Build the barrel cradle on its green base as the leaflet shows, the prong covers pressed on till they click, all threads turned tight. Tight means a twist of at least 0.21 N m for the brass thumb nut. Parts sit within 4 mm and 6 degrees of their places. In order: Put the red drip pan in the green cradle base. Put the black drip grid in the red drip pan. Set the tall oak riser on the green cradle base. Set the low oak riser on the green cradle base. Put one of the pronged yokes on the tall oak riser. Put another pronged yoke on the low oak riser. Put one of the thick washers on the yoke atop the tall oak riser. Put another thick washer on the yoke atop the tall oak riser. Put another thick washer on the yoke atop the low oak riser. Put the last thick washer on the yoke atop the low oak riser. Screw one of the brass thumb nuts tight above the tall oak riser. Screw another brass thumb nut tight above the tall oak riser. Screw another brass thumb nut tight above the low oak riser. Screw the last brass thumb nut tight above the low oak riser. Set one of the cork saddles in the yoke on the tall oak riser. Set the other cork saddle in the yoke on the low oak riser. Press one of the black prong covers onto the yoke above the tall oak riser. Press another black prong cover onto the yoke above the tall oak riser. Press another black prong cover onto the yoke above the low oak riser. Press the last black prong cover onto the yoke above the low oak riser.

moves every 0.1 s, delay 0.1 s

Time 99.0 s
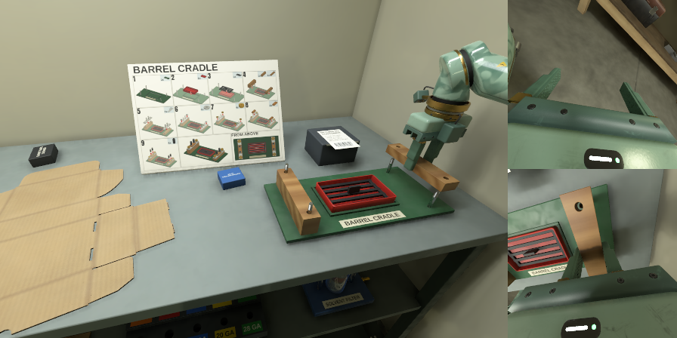C534 R597579365499600501598501520035e613532295 L431716144529551419418470451110e418616185 E486534

R500505499
R500504500
R500505500
R499505499
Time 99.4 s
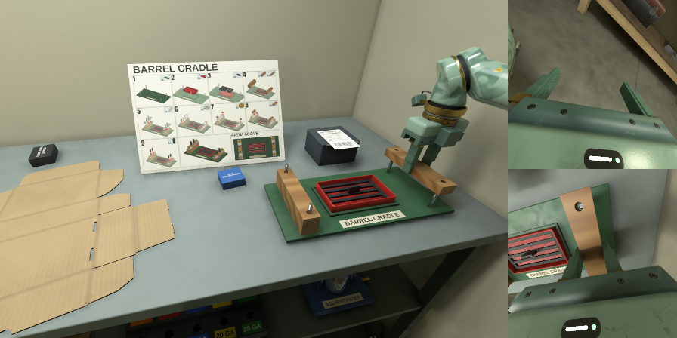C534 R597582365499600501598501520035e614533295 L431716144529551419418470451110e418616185 E486534

R500505499
R500505500
R500505500
R500505499
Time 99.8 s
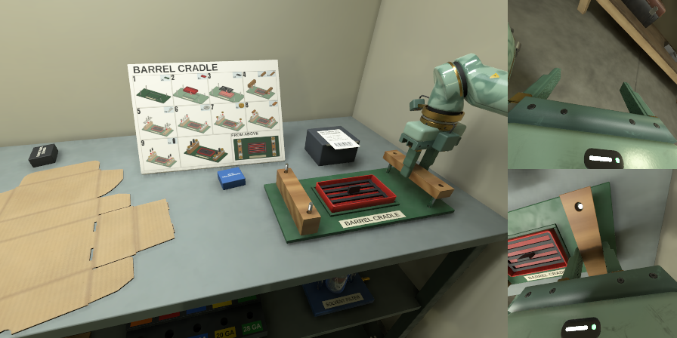C534 R597584365499600501598501520035e614534294 L431716144529551419418470451110e418616185 E486534

R500505499
R500505499
R500505500
R500505500
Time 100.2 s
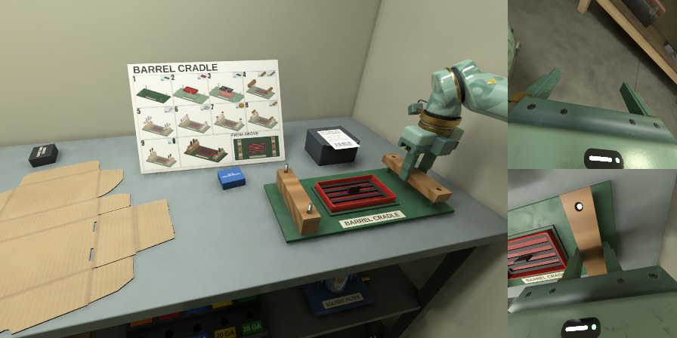C534 R597587365499600501598501520035e614535294 L431716144529551419418470451110e418616185 E486534

R500505500
R500505499
R500505499
R500505500
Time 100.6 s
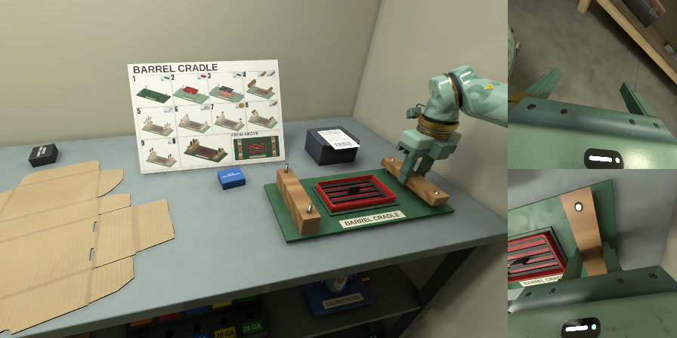C534 R597589365499600501598501520035e614536294 L431716144529551419418470451110e418616185 E486534

R500505500
R500505499
R500504499
R500504500
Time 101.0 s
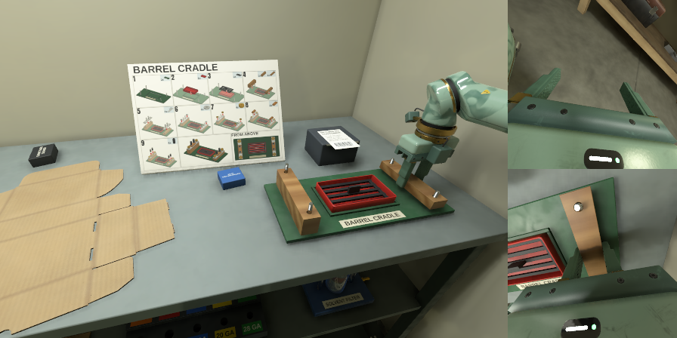C534 R597592365499600501598501520035e615537294 L431716144529551419418470451110e418616185 E486534

R500505500
R500505500
R500503499
hold
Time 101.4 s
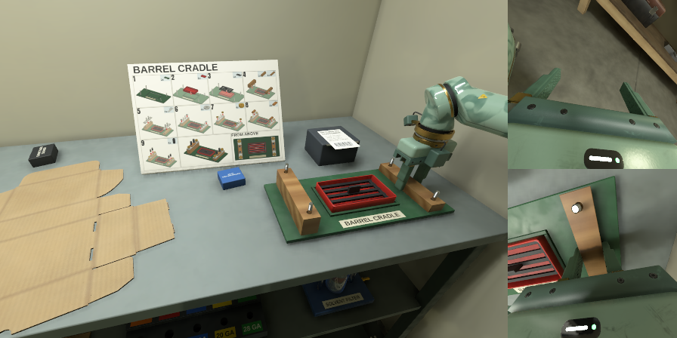C534 R597594365499600501598501520035e615538295 L431716144529551419418470451110e418616185 E486534

hold
R500501500500500500511
hold
hold
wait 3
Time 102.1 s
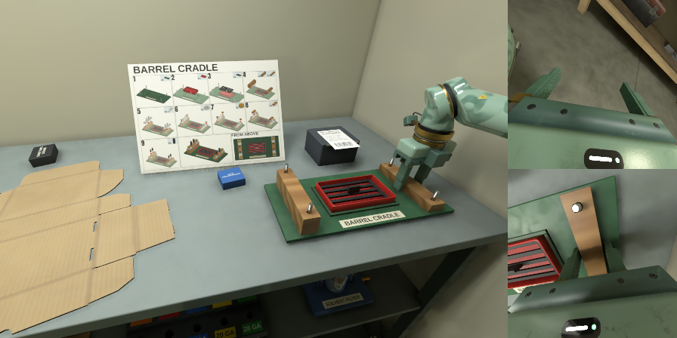C534 R597594365499600501598501520046e615538294 L431716144530551419418470451110e418616185 E486534

hold
hold
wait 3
R500493499
R500484499
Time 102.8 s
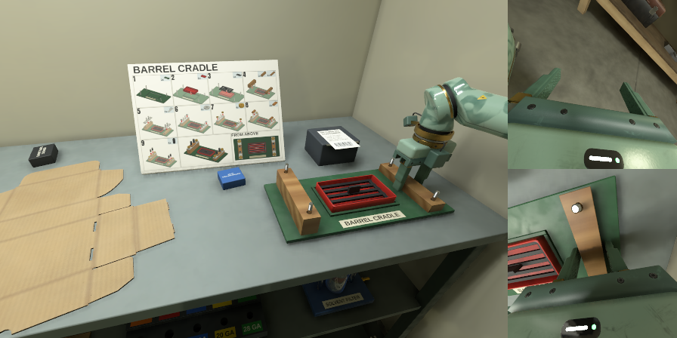C534 R597593365499600501598501520046e615538294 L431716144529551419418470451110e418616185 E486534

R499468499
R499453500
R493448499500502500500
R484453497500503500500
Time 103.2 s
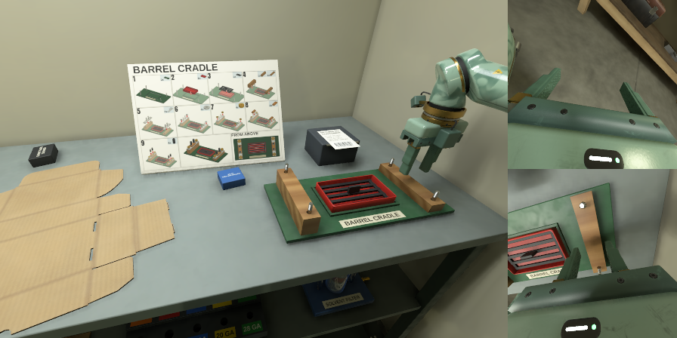C534 R596576365499600501598501519046e613531295 L431716144529551419418470451110e418616185 E486534

R470466495500505500500
R457478493499508500500
R445489491499510500500
R439496490500511500500
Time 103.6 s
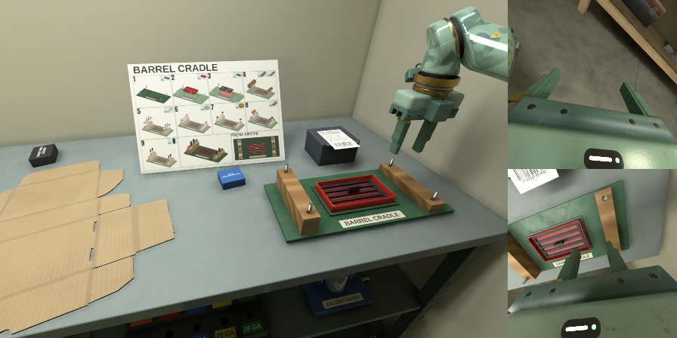C534 R579566362499600501600501509046e608526297 L431716144529551419418470451110e418616185 E486534

R436499490500512500500
R435500490500512500500
R435500490500512500500
R436500490500512500500
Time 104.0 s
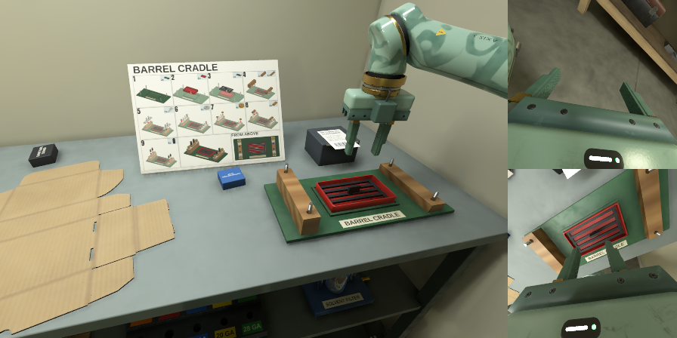C534 R552565358500600501600500491046e598525304 L431716144529551419418470451110e418616185 E486534

R441500491500511501500
R450500492500509501500
R463500494500506501500
R477499496500504500500
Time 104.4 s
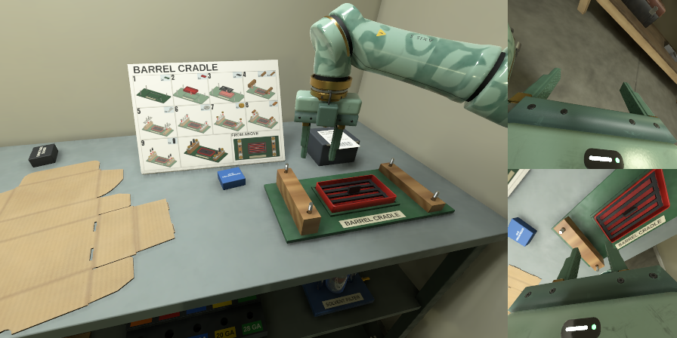C534 R530566355500600501598501478046e586525310 L431716144530551419418470451110e419616185 E486534

R488500498
R496500499500501501500
hold
hold
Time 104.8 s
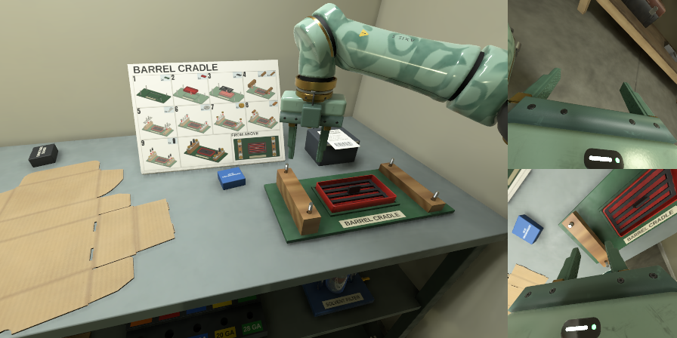C534 R527566355499600500597501476046e584525311 L431716144529551419418470451110e418616185 E486534

hold
B501502501
B503507502
B505513505
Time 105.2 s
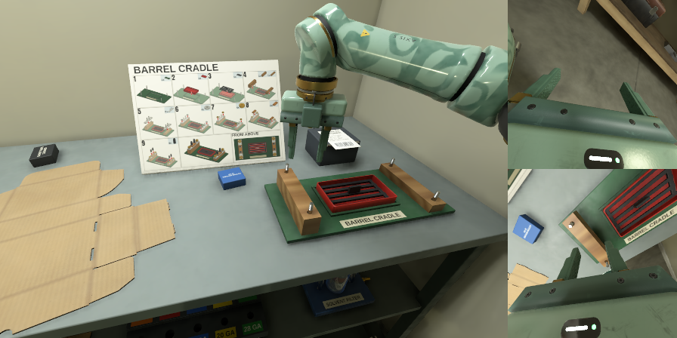C534 R527566355499600500597501476046e583525311 L430716144529551419418469451110e418616185 E486534

B508520507
B510526510
B513533512
B515539514
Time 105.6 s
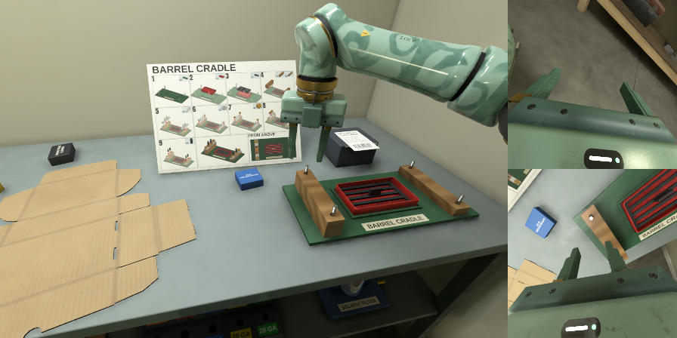C534 R527566355499600500597501476046e583525311 L430716144529551419418469451110e418616185 E486534

B517543515
B519548517
B520553519
B521557521
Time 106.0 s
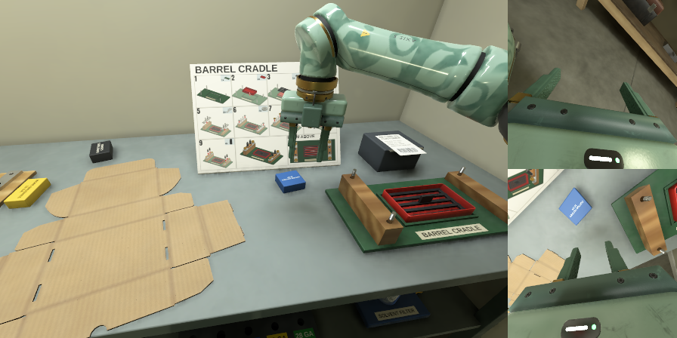C534 R527566355499600500597501476046e584525310 L430716144529551419418469451110e418616185 E486534

B523561522
B525564523
B526567524
B526569525
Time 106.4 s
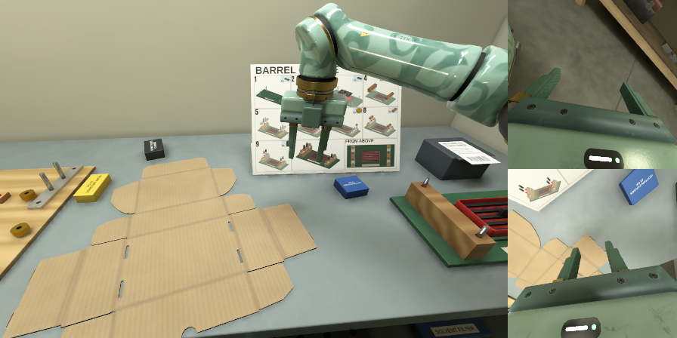C534 R527566355499600500597501476046e584525310 L430716144529551419418469451110e418616185 E486534

B526569525
B526570525
B526570525
B526570525
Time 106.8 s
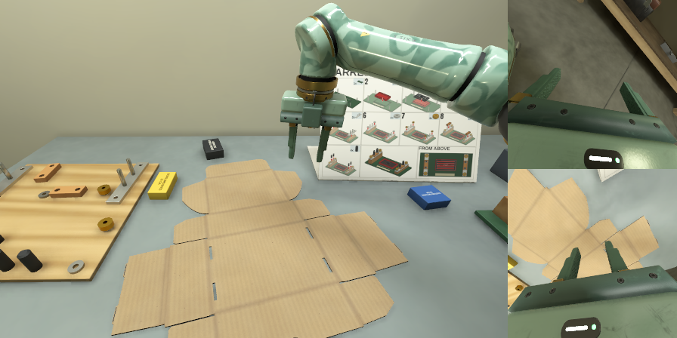C534 R527566355499600500597501476046e583525311 L430716144529551419418470451110e418616185 E486534

B526568525
B525566524
B524563523
B523560521
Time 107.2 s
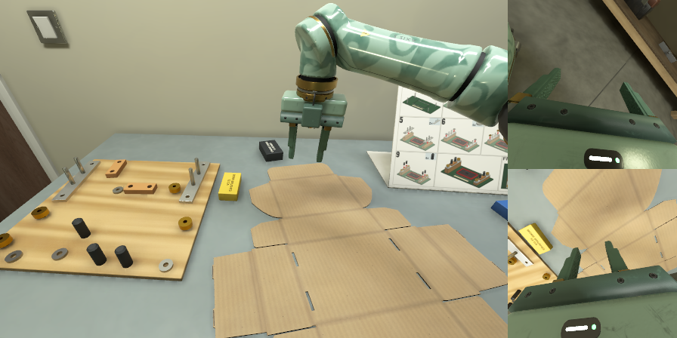C534 R527566355499600500597501476046e584525310 L431716144530551419418470451110e419616185 E486534

B521556520
B520552519
B518548518
B517543515
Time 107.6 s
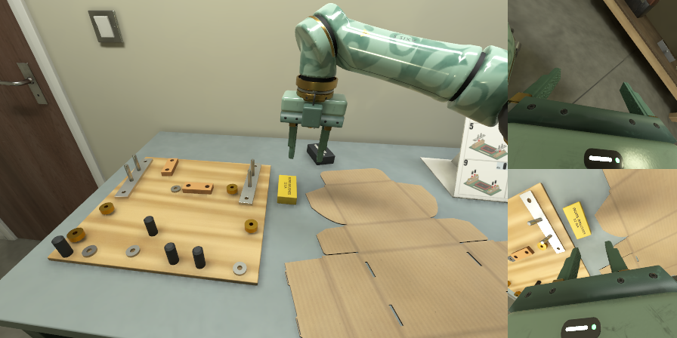C534 R527566355499600500597501476046e584525311 L431716144530551419418470451110e419616185 E486534

B515537513
R501499499500500500500 B512531511
B509525509
R501499499 B507519507
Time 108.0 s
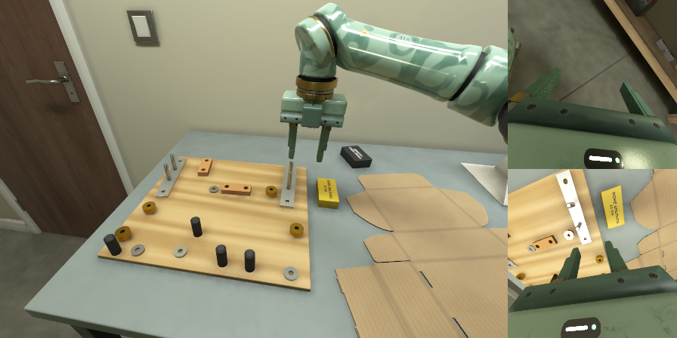C534 R527566354499600500597501476046e584525311 L431716144530551419418470451110e419616185 E486534

B505512505
hold
hold
hold
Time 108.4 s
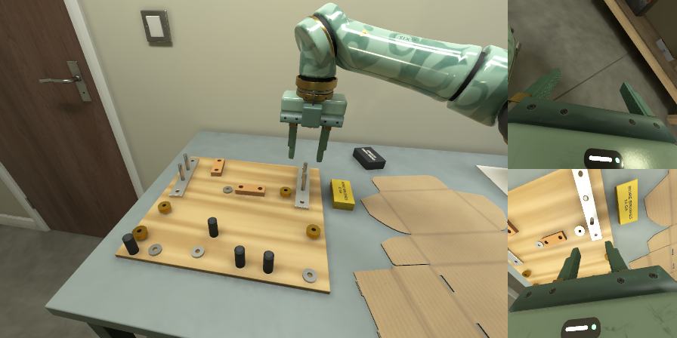C534 R527566355499600500597501476046e584525311 L431716144530551419418470451110e418616185 E486534

hold
hold
R503499507500500500496
R506500516500499500500
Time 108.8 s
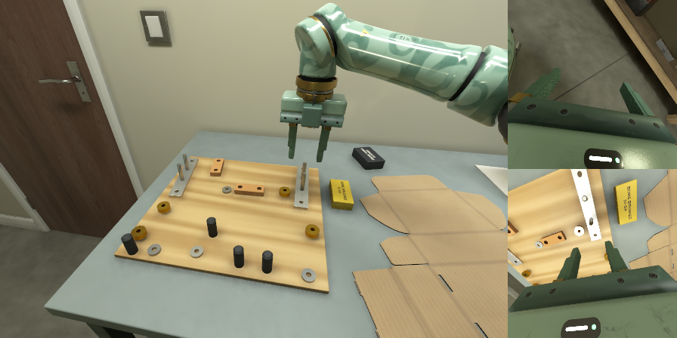C534 R528566356499600500597501476042e583525311 L431716144530551419418470451110e418616185 E486534

R508504526500498500500
R510510531500497500500
R508520525
R506528516
